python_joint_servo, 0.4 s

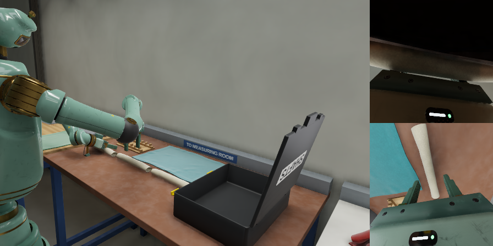R joints 69 25 -62 86 108 -127 8, 524 -137 93, -1 0 -100, -100 0 1, 59. L joints 82 25 -125 96 17 -84 -33, 584 138 17, 91 1 -41, 0 100 1, 78. Torso joints 326. Base. Camera -206 -1066 509, 75 62 -24, 65 -76 4
right.servo_j([1.202, 0.428, -1.090, 1.506, 1.891, -2.223, 0.142])
right.gripper.move(0.059)
left.servo_j([1.427, 0.436, -2.182, 1.673, 0.302, -1.462, -0.569])
left.gripper.move(0.078)
torso.move(0.326)
base.move(0.000, 0.000, 0.000)

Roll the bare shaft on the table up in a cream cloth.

right.servo_j([1.203, 0.428, -1.090, 1.507, 1.892, -2.223, 0.143])
left.servo_j([1.425, 0.437, -2.182, 1.672, 0.295, -1.462, -0.565])
